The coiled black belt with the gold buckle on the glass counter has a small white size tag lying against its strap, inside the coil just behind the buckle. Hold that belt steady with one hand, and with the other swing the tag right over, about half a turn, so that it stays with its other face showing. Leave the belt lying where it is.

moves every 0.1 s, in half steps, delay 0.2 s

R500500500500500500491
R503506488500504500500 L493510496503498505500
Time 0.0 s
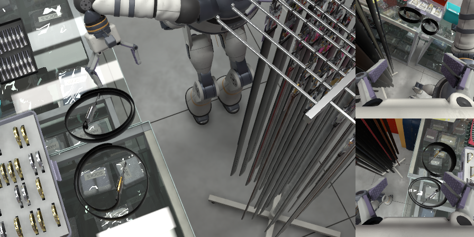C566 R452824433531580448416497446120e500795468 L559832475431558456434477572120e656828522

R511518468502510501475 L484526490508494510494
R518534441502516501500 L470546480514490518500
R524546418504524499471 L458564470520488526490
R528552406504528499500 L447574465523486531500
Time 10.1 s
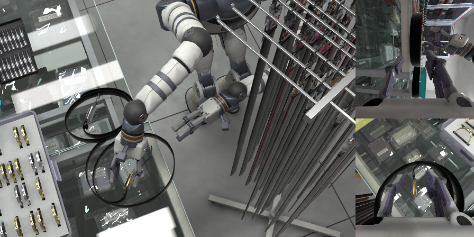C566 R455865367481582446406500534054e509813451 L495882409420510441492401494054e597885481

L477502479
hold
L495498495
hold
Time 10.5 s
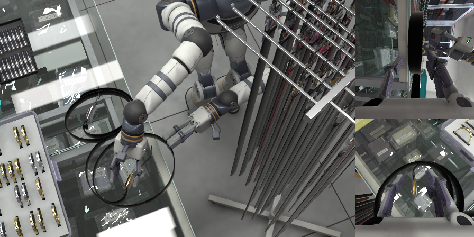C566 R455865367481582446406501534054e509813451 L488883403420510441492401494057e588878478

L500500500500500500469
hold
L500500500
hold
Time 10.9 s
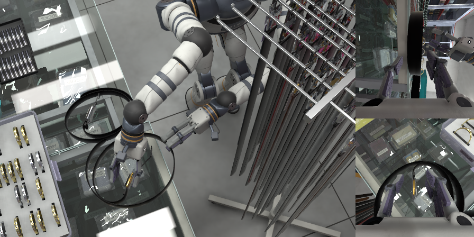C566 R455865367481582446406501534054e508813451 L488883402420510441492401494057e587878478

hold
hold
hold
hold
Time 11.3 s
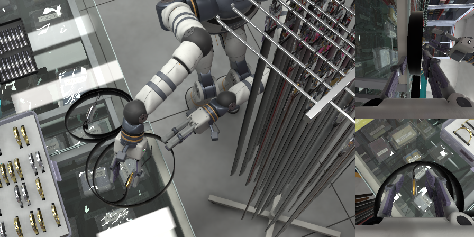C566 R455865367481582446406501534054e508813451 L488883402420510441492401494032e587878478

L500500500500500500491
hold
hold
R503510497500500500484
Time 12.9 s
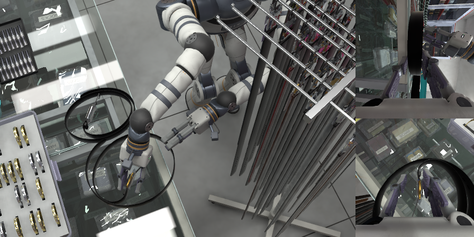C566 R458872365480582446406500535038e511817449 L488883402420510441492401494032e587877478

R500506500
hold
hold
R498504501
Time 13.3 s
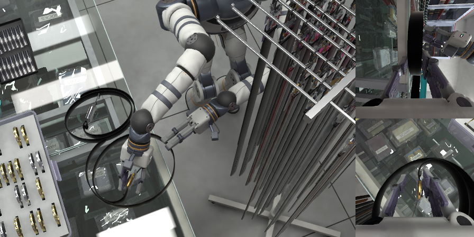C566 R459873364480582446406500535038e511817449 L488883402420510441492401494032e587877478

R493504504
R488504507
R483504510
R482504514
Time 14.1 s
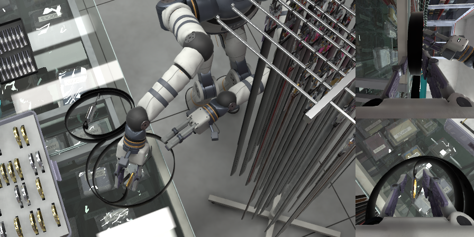C566 R455873367480582446406500535038e509816449 L488883402420510441492401494032e587877478

R477490517
R471492517
R471498517
R475512514
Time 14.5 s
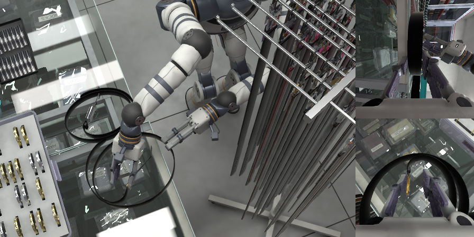C566 R452873370480582446406500535038e508813450 L488883402420510441492401494032e587877478

R482522512
R485522519
R483516526
R484508535
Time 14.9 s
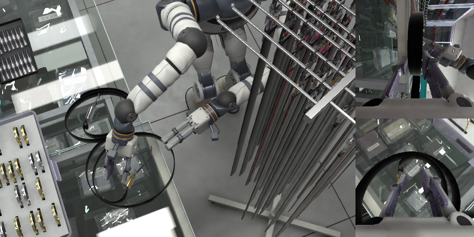C566 R447874373480582446406500535038e505812450 L488883402420510441492401494032e587877478

R490504539e512492508
R497500543e525498507
R501500542e532504504
R506502541e534508505
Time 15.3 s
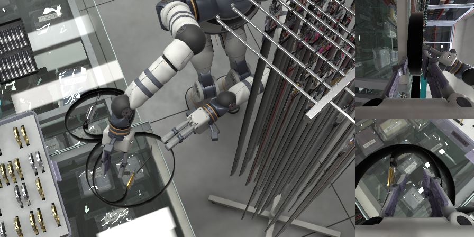C566 R444876379480582446406500535038e505810452 L488883402420510441492401494032e587877478

R508500538e534508505
R514500531e533506509
R522500525
R527500516
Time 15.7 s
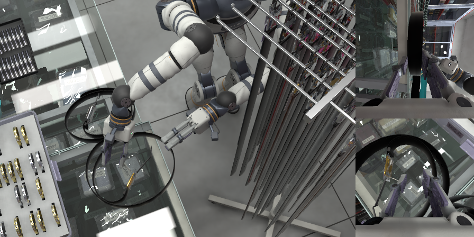C566 R445876387480582446406500535038e511811453 L488883402420510441492401494032e587877478

R529500508
R525502500
R521502499
R515500498
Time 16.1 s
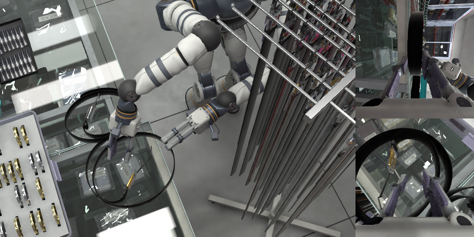C566 R449876390480582446406500535038e516811456 L488883402420510441492401494032e587877478

R511496497
R505482497
R504464499
R521444493
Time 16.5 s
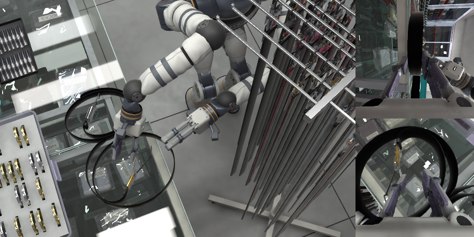C566 R453876390480582446406500535038e518811457 L488883402420510441492401494032e587877478

R541438486
R537454485
R519480491
hold
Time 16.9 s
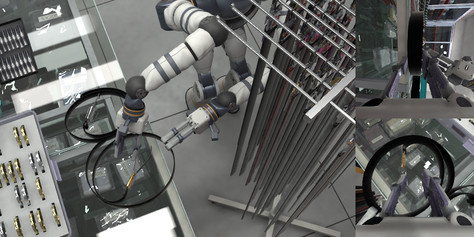C566 R456867389480582446406500535038e521810459 L488883402420510441492401494032e587877478

R500502500500500500500
hold
R500500500
L500500500500500500526
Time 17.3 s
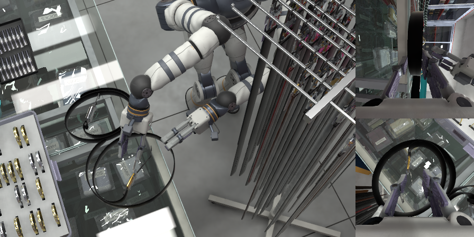C566 R458865388480582447406500535038e523810460 L488883402420510441492401494032e587878478

hold
hold
hold
L499500502
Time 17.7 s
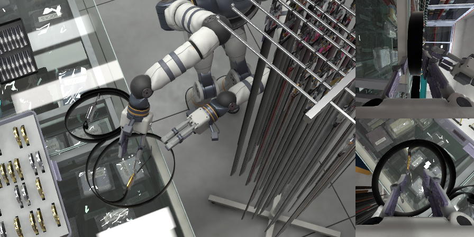C566 R458865388480582447406500535038e523810460 L488883402420510441492401494032e587877478

hold
hold
hold
R511496499500498500500 L512500509500500500503
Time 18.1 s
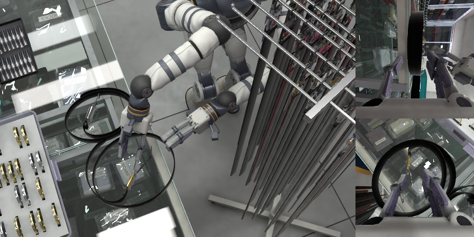C566 R458865388480582447406500535038e523810460 L488883402420510441492401494058e587878478

R530492498500492500500 L533500525502502499500
R555484496502484501505 L556500546503504495509
R578480496504478499500 L573496565504506493500e603514511
R590480495504474499508 L581494584505508491514e614508516
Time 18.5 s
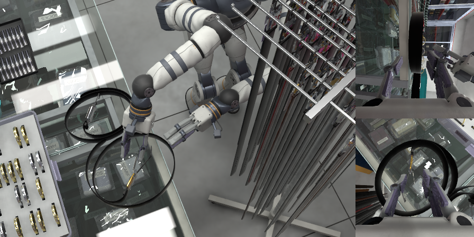C566 R462864387482582446405500532038e524810461 L491883405420511441491401493058e590880479

R597486495505474497500e528492533 L579490592506510491500e610500522
R595504495504474499500e515482535 L573488598507510489506e601496523
R589528493504476499500e503472536 L566482601507510489500
R569548496502482499500e498478524 L558482607507510489505
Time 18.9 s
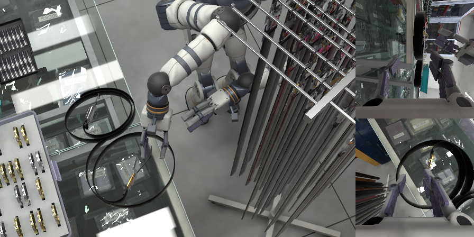C566 R478861387491584446401499517046e529809466 L506881420419518445485402490075e609884482

R548560498e498492508 L553478610507510489500
R525560499e501502498 L545478608507510489504
R513554499 L536478597506508491500
R504544501 L526480582506508493500
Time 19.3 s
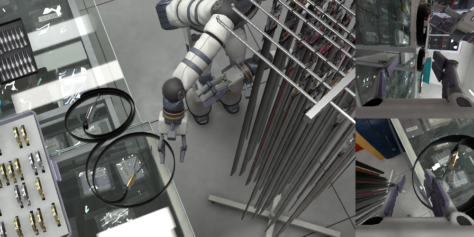C566 R490870386496585447400499507046e530806471 L517877440417525449479403487086e625882488

R502536501 L518484565504506493500
R500524500 L511490544
R500514500 L504496522
L500500506502502499503
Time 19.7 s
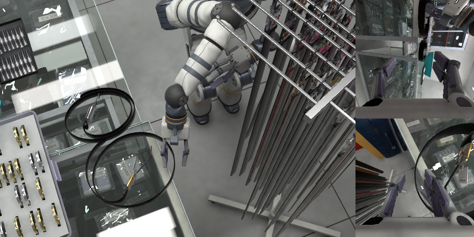C566 R492877386496585447400500507046e530807469 L522874454417529453475404485088e633879491

hold
R500498500500500500460 L500500500500502500500
R500498500500500500460
R500498500500500500460
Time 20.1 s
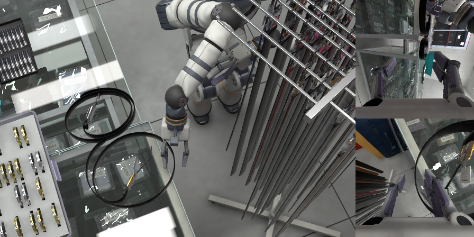C566 R492879386496585447400500507046e530808469 L522874457417531454473405485088e634877491

R500500500
R500500500500500500465
hold
hold
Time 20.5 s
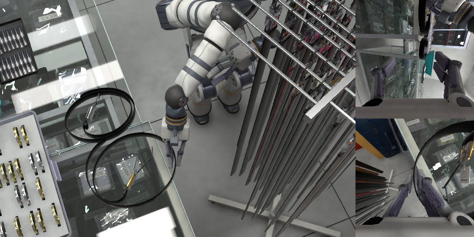C566 R492879386496585447400500507004e530808469 L522874457417531454473405485091e634877491

hold
hold
hold
hold
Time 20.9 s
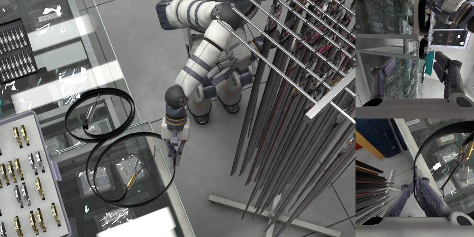C566 R492879386496585447400500507003e530808469 L522874457417531454473405485091e634877491

hold
R488500492502498501500
R476500483502496499500
R460502473501494498500
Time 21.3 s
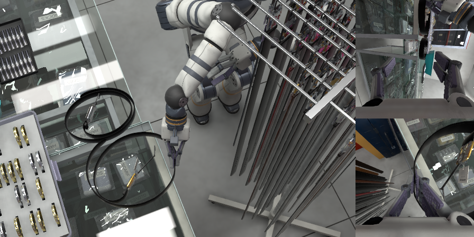C566 R492879386496585447400500507003e530808469 L522874457417531454473405485091e634877491

R451502466500492500500
R446502463500492500500
R444500462498492499500
R444500462498492499500
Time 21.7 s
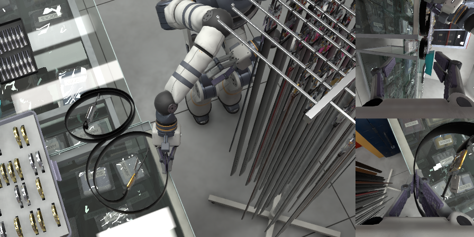C566 R484879381499585448400500502003e523807463 L522873457417531454473405485091e634877491

R442500462498492501500
R444500460498492501500
R446500463498494501500
R455500469498494499500
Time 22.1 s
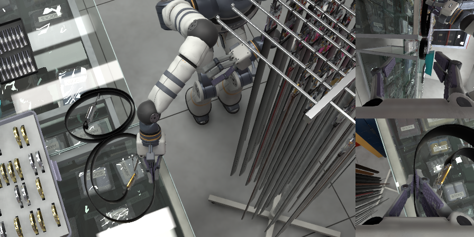C566 R474879373502585448400500497003e513809456 L522874457417531454473405485091e634877491

R463500476498496499532
R479500484
hold
hold
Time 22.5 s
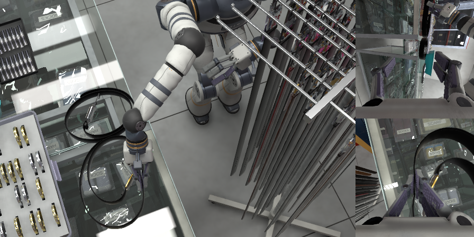C566 R466879368504585448400501493003e503812450 L522874457417531454473405485091e634877491

hold
hold
hold
hold
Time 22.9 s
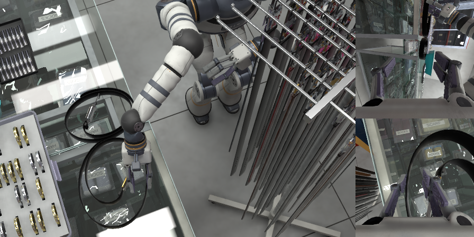C566 R465879367504585447400500493038e502812450 L522874457417531454473405485091e634877491

R500486500499498502500
R500472500
R502454499
R500450500500502500503
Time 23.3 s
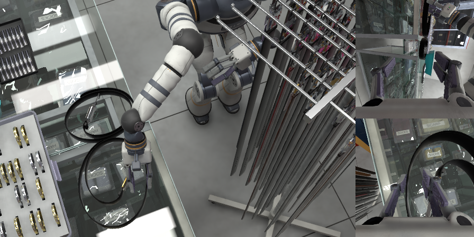C566 R465878367504585447400500493038e502812450 L522874457417531454473405485091e634877491

R498454499500510500500
R494468500500520500507
R491476502500528500500
R487478503500532500506
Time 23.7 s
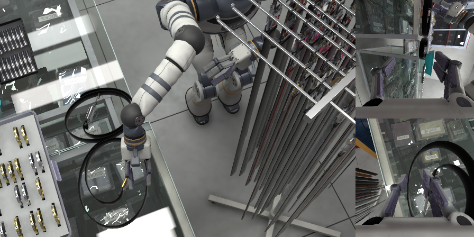C566 R465869367502585447400500496038e503810451 L522873457417531454473405485091e634877491

R484480506500534500500
R479484507500534500503
R477492508500534500500
R475500508500534500500
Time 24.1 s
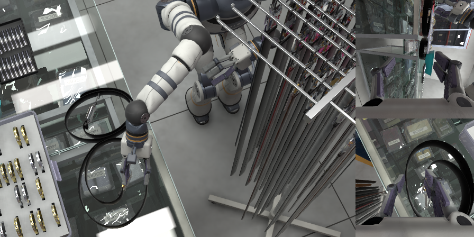C566 R463865368491585448401500517051e508811452 L522874457417531454473405485091e634877491

R479508507500530500503
R484510506499524502500
R491506504
R496502501
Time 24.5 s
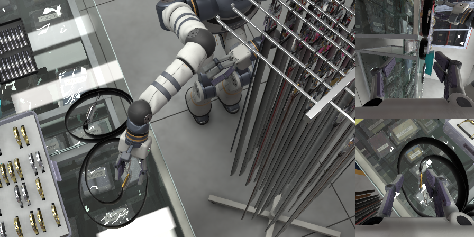C566 R458865369481585451407500537054e511814451 L522874457417531454473405485091e634877491

R498500499
hold
hold
hold
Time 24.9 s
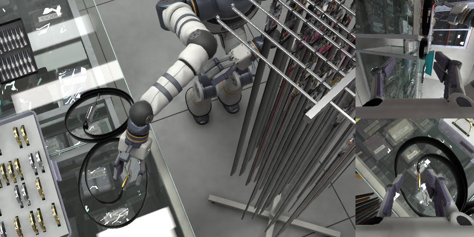C566 R457865370478585451408500540054e512815451 L522874457417531454473405485091e634877491

R490514499501500498488
R478530498501500498486
R476550498
R484560500500498500500
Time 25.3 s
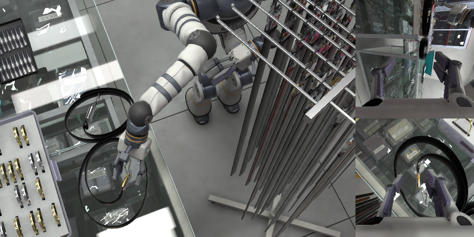C566 R457867370479585451408500540054e512815450 L522873457417531454473405485091e634877491

R494558500
R498546501
R500526500
hold
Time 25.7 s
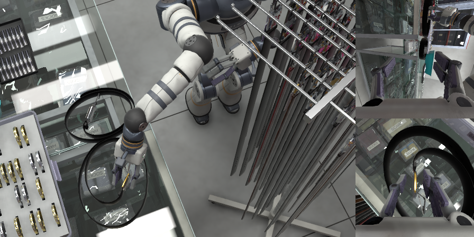C566 R454877369479585451408500539040e509818448 L522874457417531454473405485091e634877491

hold
R500500500502500501460
hold
hold
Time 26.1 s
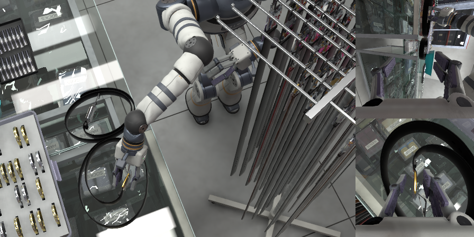C566 R454879369479585451408500539040e510819447 L522873457417531454473405485091e634877491

hold
hold
hold
hold
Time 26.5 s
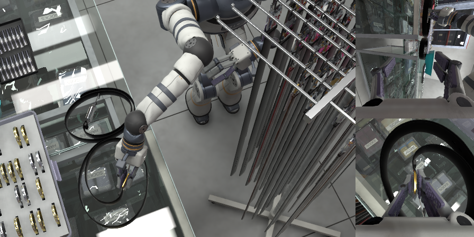C566 R454880369479585452408500539011e510819447 L522874457417531454473405485091e634877491

hold
R496498499498492499500e486486505
R495496497496484499500e476480506
R491496495498478499500
R489498493500474500500
R488500491500472500500
